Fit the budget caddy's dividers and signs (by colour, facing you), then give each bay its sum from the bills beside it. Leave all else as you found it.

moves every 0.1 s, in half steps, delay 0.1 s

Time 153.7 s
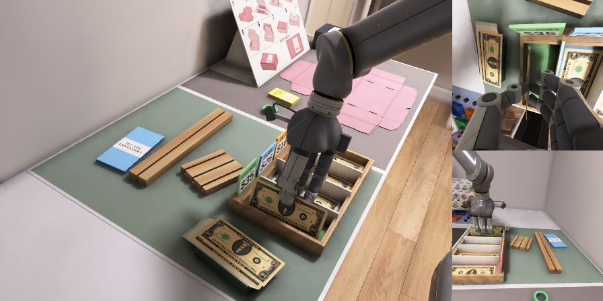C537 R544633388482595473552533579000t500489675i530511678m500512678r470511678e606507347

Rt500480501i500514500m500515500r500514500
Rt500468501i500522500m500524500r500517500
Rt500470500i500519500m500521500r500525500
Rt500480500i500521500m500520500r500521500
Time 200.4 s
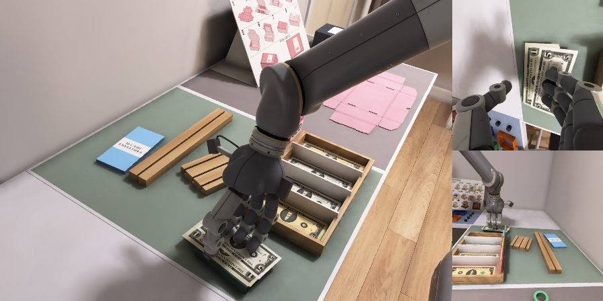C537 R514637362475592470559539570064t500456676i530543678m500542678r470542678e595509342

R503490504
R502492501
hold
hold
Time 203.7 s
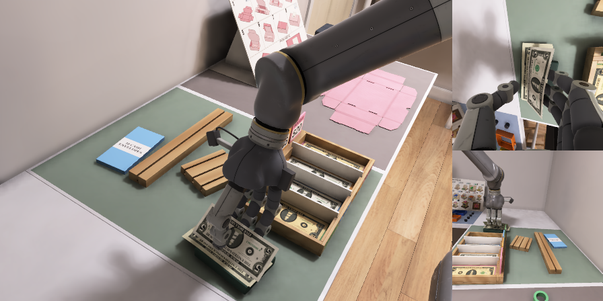C537 R515633363480595477561531573034t500475677i530536681m500533679r470536681e597508340

Rt500514497i500489499m500489499r500489499
Ri500489499m500490499r500489499
Rt500505499i500489499m500490499r500489499
Ri500489499m500490499r500490499
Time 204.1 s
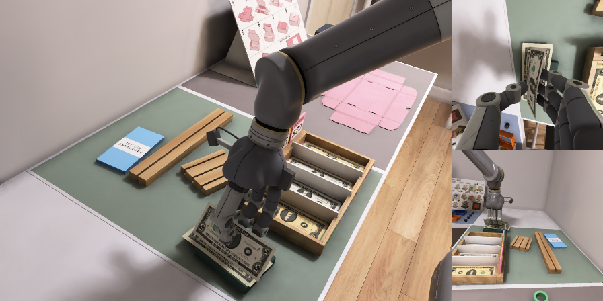C537 R515633363480595477561531573007t500490674i530524680m500520678r470524680e597508340

Ri500489498m500490498r500490498
Rm500490497r500491498
R500494500m500492498
R500472500
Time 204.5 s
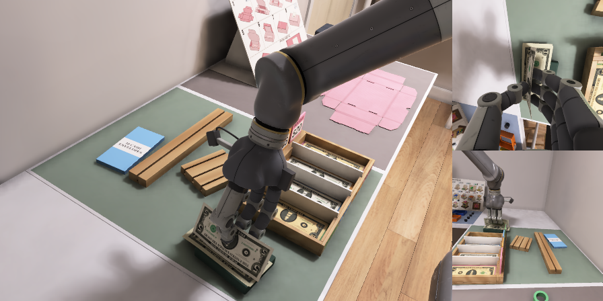C537 R515633363480595477561531573000t500491674i530512678m500513678r470513678e598508340

R501448503500498500500
R506426505500496500500
R514414513498496499500
R528414525498494499500
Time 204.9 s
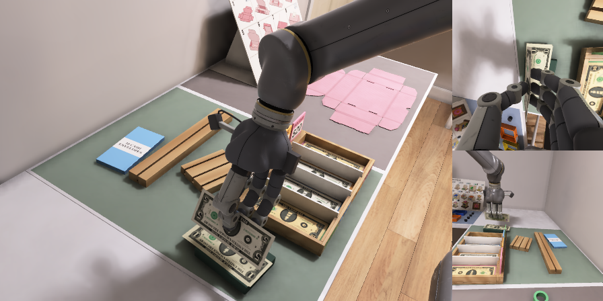C537 R516620364480595476560531574000t500490675i530511678m500513678r470511678e606506337

R541426538500494500500
R555446551500494500500
R567466559498494499500
R571488564
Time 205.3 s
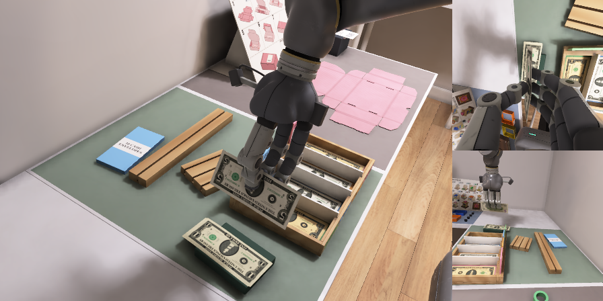C537 R527606373481595476557531576000t500490675i530511678m500512678r470511678e615504335

R571510564498496499500
R563536558498494499500
R552558548498494499500
R535572533501494498500
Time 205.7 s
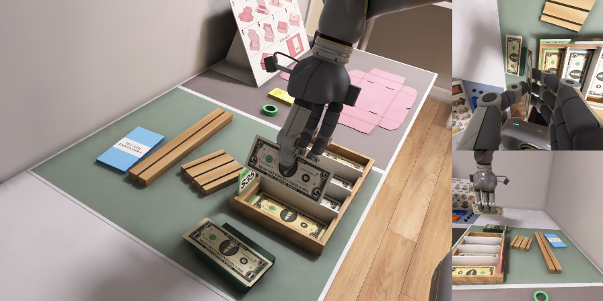C537 R541610387481595473554533578000t500490675i530511678m500512678r470511678e614505338

R519578516501496498500
R506570505
R499558497502498501500
R497546492
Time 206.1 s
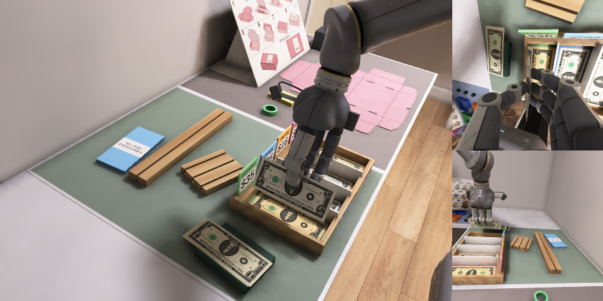C537 R545626390483595472552533579000t500490675i530511678m500512678r470511678e606506343

R495538491
R497522496
hold
hold
